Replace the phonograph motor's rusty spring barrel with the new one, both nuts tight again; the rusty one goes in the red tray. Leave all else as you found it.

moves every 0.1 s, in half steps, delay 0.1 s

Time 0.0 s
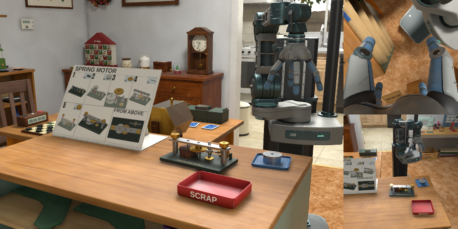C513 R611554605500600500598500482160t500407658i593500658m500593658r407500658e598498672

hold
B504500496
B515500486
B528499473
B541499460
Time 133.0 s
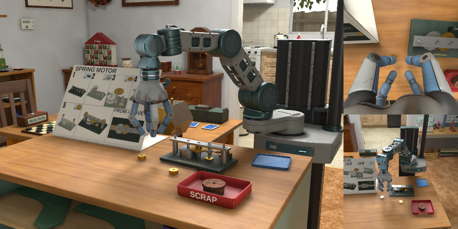C513 R482579544501600500533500406039t500471657i529500658m500529657r471500657e543514584

R467534503500442502500
R485528501500466502500
R498516502
R500506500500496500500
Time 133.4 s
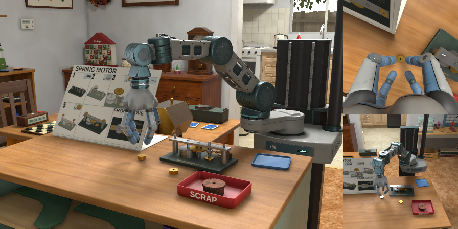C513 R475585545500600500565500424039t500471657i529500658m500529657r471500657e536520584

hold
R500500500
hold
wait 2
R500514500
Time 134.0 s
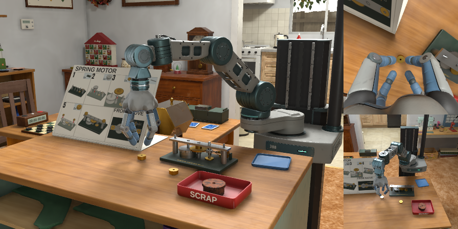C513 R475586545500600500566500425039t500471657i529500658m500529657r471500657e536520584

R500528500
R498542500
R498548500
R500544500
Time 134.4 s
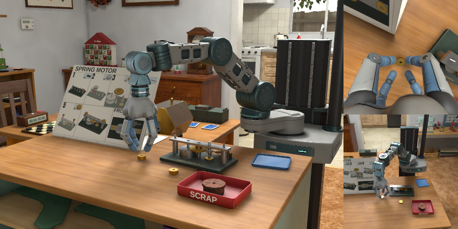C513 R475592545501600500566500425039t500471657i529500658m500529657r471500657e535520584

R500532500t500505500i495500500m500496500r505500500
R500518500
R500510500t500505500i495500500m500496500
Rt500505500i495500500m500496500r505500500
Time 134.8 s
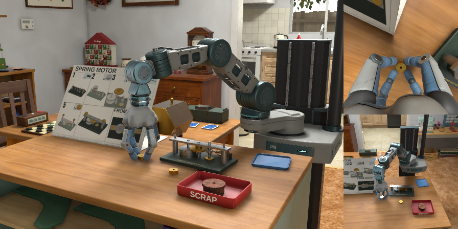C513 R475599545500600500566500425032t500475657i525500658m500526657r475500657e535521583

Rt500505500i495500500m500496500r505500500
Rt500505500i495500500m500496500
Rt500500499i499500500m500498500r499500500
Rt500507496i488500494m500489495r511500495
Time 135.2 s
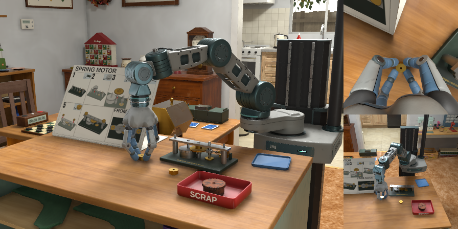C513 R475599545500600500566500425025t500479658i522500658m500523658r478500658e535521583

Rt500515492i477500487m500479488r522500488
Rm500479488r523500488
Rt500513494i480500489m500480490r521500489
hold
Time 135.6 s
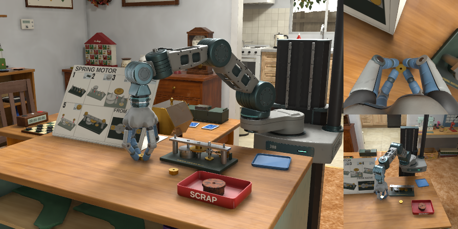C513 R475599545500600500566500425022t500481656i520500657m500522657r479500657e535521583

R500490500500498502500i480500489m500480490
R500472500500492502500i479500489m500479489r521500489
R504446501500472500500
R512424503500446500500t500513493i478500488m500478488r522500488
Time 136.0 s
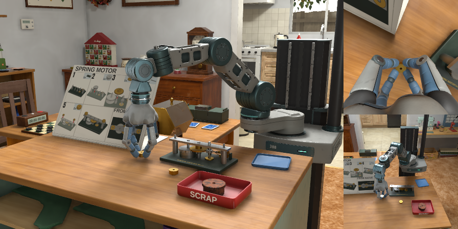C513 R475595545500600500569500428022t500481656i520500657m500522657r479500657e535520584

R529416507500426500500t500514493i477500487m500477487r524500487
R553418512500414500500t500516492i474500485m500474485r526500485
R574436517500412498500t500517491i472500483m500472483r528500483
R588460520500414498500
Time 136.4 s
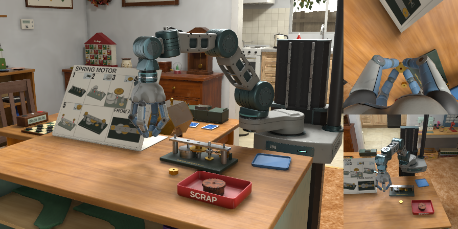C513 R483578546499600500597501475022t500481656i520500657m500522657r479500657e541514588

R588484520500422498500
R576502517502434500500
R555514512502450500500
R529520507500470498500
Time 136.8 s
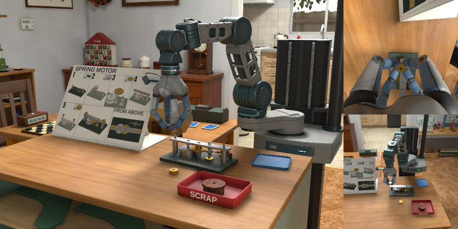C513 R500576550499600500596501527021t500481656i520500657m500522657r479500657e553504597

R512518503500486498500
R502510502500494498500
R502504500
hold
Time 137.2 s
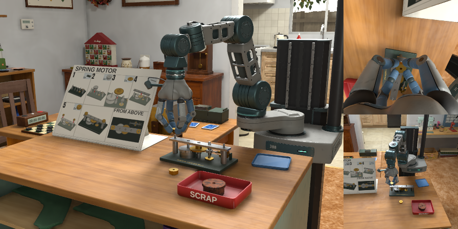C513 R502579551500600500593500537021t500481656i520500657m500522657r479500657e555502599

R500500500
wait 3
R498500500
R496504499
R496506499
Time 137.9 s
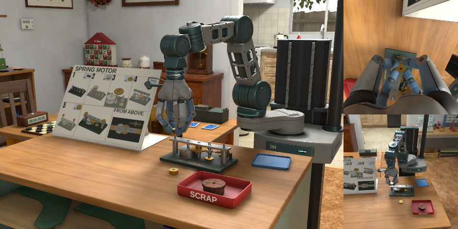C513 R502579551500600500593500537021t500481656i520500657m500522657r479500657e555503599

R498508500
R500510502
R500512500
R500508500
